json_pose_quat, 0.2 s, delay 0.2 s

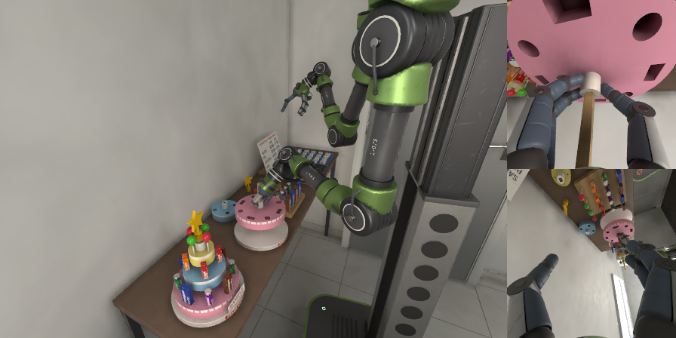R 409 -439 1262, 31 53 -79, -87 50 0, 100, tips 0 -59 146, 12 58 147, -12 58 147. L 449 -5 974, 41 -21 -89, 40 91 -3, 20, tips 0 19 144, 12 -19 146, -12 -17 146. Base. Camera 172 773 1514, 32 -85 -42, -94 -34 -5
{"right": {"position": [0.409, -0.439, 1.262], "rotation": [0.282, -0.473, 0.819, 0.164], "gripper": 0.100, "thumb": [0.000, -0.059, 0.146], "index": [0.012, 0.058, 0.147], "middle": [-0.012, 0.058, 0.147]}, "left": {"position": [0.449, -0.005, 0.974], "rotation": [0.230, 0.197, 0.951, -0.061], "gripper": 0.020, "thumb": [0.000, 0.019, 0.144], "index": [0.012, -0.019, 0.146], "middle": [-0.012, -0.017, 0.146]}, "base": [0.000, 0.000, 0.000]}

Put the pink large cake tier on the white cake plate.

{"right": {"thumb": [0.000, -0.060, 0.146]}, "left": {"position": [0.448, -0.005, 0.904], "rotation": [0.231, 0.197, 0.951, -0.062], "gripper": 0.005, "thumb": [0.000, -0.002, 0.135], "index": [0.012, 0.000, 0.139], "middle": [-0.012, -0.001, 0.139]}}
